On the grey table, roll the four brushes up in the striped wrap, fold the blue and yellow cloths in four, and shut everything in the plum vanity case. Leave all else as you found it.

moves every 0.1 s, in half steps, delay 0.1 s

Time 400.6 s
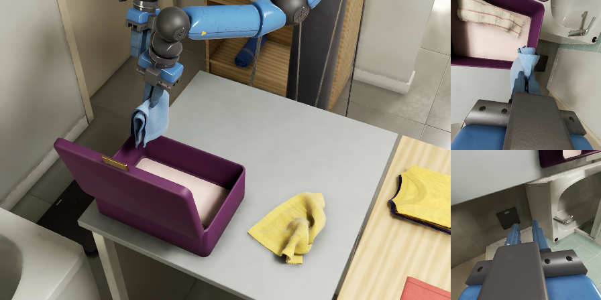C548 R437757575481592467455462419028e505734640 L451742507470595496414475545009e538701551

L464498477
L471498482500500500500
L482498487
L492496493
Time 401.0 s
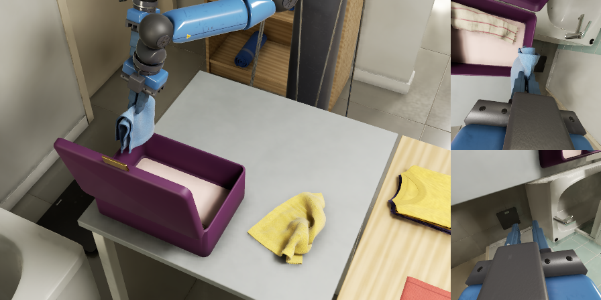C548 R437757575481592467455462419028e505734640 L444742502470595497414475545009e530687546

L498498497
hold
hold
hold
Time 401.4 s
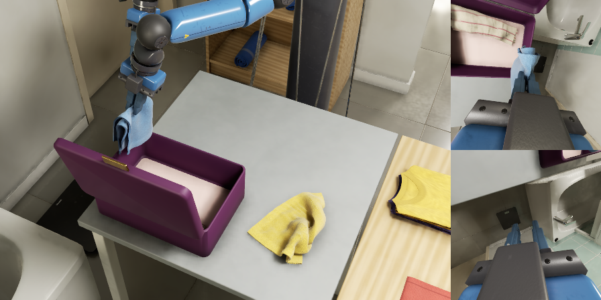C548 R437757575481592467455462419028e505734640 L443742502470595497414475545009e529684545

hold
hold
hold
hold
L502498499
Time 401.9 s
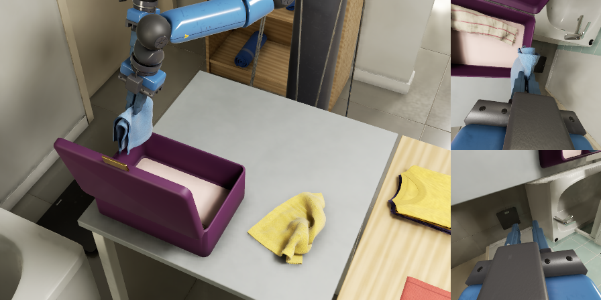C548 R437757575481592467455462419028e505734640 L443742502470595497414475545009e529684545

L507496496
L514494492502500499500
L519492489
L520492487501500497500
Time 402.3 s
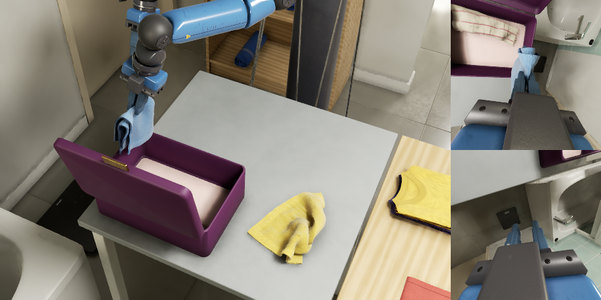C548 R437757575481592467455462419028e505734640 L445741501471596498414475544009e530685544

L520494487
L515494489
L509496495501502497500
L503496498
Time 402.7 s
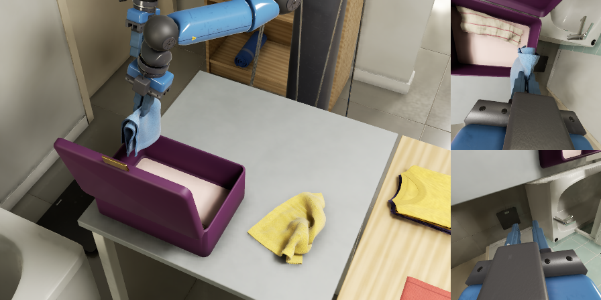C548 R437757575481592467455462419028e505734640 L449740498472596498414475544009e532687543

L502498499500500500500
hold
hold
hold
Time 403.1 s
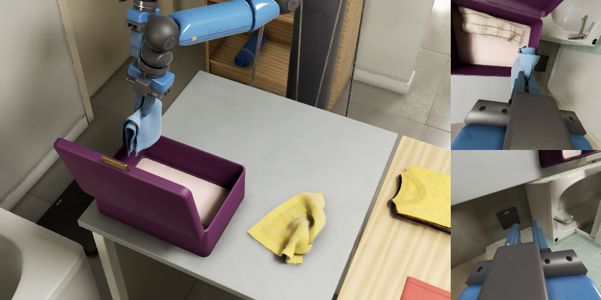C548 R437757575481592467455462419028e505734640 L449739498472596498414476545009e532687543

hold
hold
hold
R500502500 L500500500
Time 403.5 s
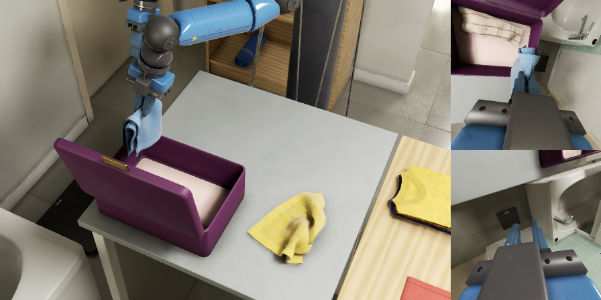C548 R437757575481592467455462419028e505734640 L449739498472596498414476545009e532687543

R500510500e500510500 L500508500e500510500
R501522502e500524500 L501522502e500524500
R501534502e500536500 L501536502e501538502
R500544500e500540500 L500544500e500542500
